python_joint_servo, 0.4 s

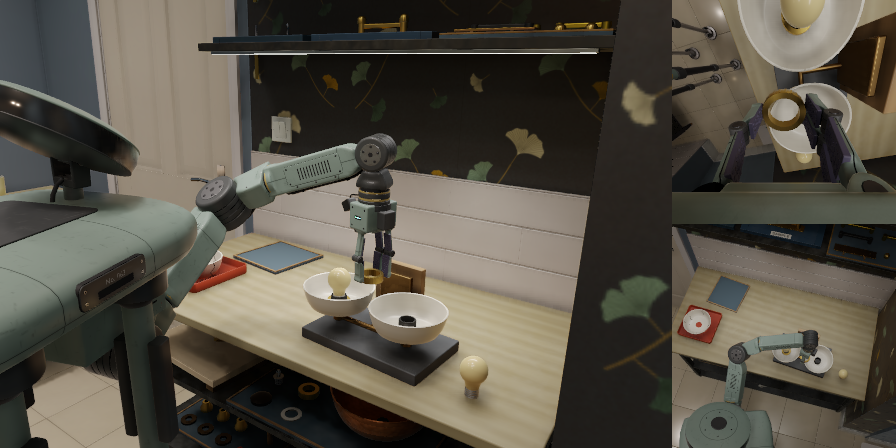R joints 7 124 74 80 57 109 -153, 500 -405 1051, 0 1 -100, 82 -57 -1, 52. Torso joints 537. Base. Camera -504 -594 1455, 93 24 -29, 26 -97 1
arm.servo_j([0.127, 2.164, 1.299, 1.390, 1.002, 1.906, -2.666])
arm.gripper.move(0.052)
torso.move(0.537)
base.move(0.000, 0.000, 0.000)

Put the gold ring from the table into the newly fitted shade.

arm.servo_j([0.337, 2.123, 1.470, 1.224, 1.074, 1.832, -2.818])
arm.gripper.move(0.049)
